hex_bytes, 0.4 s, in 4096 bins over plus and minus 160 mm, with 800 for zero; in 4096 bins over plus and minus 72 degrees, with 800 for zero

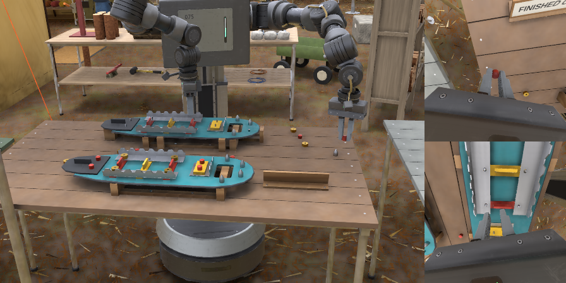R -102 610 1657, 0 100 -1, -11 1 99, 22. L 407 612 1379, 0 100 0, -87 0 49, 15. Base. Camera 734, -1 41 91, 100 3 0

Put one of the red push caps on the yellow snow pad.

8147FF802800800800CD682680E804800800800FFF79B7FE840
